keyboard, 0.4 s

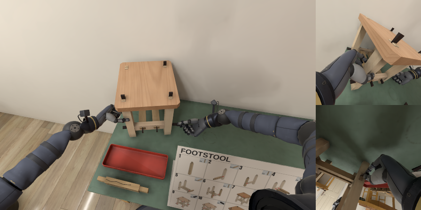R 114 666 411, -100 3 8, 3 100 -3, 0, tips 15 38 125, 16 55 126, 7 45 63, -10 42 56, -22 42 51. L -143 564 396, 90 43 7, 7 0 -100, 17, tips 16 -26 124, 16 -70 125, 6 -45 63, -10 -43 56, -22 -42 51. Base. Head -11 51. Camera 746, 0 77 63, 100 0 0

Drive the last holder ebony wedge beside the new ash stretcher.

R> a7 q1 L> x15
